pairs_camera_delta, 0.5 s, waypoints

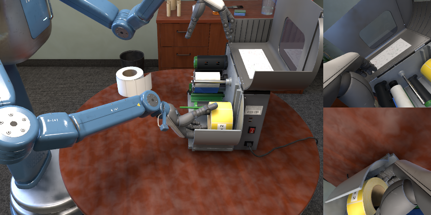R 190 53 1060, 98 -15 13, 1 68 73, 136, tips 21 -17 175, 30 151 176, 6 151 177, -18 152 172, -40 149 145. L 191 -298 1114, 3 80 60, -100 -2 6, 136, tips 21 15 175, 30 -148 177, 6 -149 178, -18 -150 173, -40 -147 146. Camera 822, -3 -80 -60

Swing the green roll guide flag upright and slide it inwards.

R: position x=-53 y=-13 z=+0 rotation rx=-0.4 ry=-4.1 rz=-4.5 thumb thumb_x=+1 thumb_y=+0 thumb_z=+0 index index_x=+0 index_y=+0 index_z=+0 middle middle_x=+0 middle_y=+0 middle_z=+0 ring ring_x=+0 ring_y=+0 ring_z=+0 little little_x=+0 little_y=+0 little_z=+1 | L: position x=+0 y=+0 z=+0 rotation rx=-0.1 ry=+0.1 rz=-0.1
